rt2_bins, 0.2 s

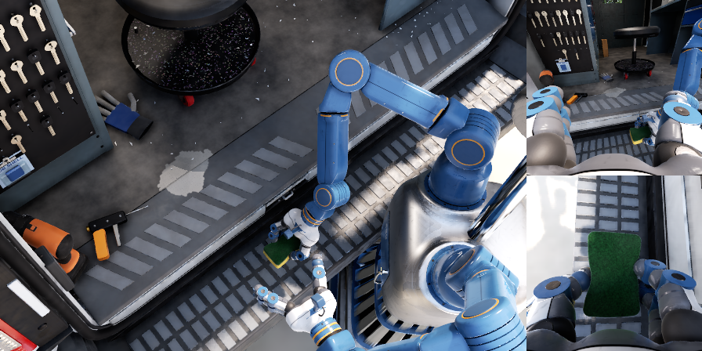R 442 12 640, 45 34 -83, 68 -73 7, 44, tips 0 -34 117, 15 32 118, -15 33 118. L 436 219 976, 59 -80 -7, -80 -60 -1, 115, tips 0 72 116, 15 -71 117, -15 -71 117. Camera 476 637 2252, 3 -46 -89, -100 -9 2

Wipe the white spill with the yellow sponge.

0 127 129 91 128 128 134 192 128 128 128 128 128 128 128 128 128 128 128 128 128 128 128 0 128 128 128 128 128 128 128 128 128
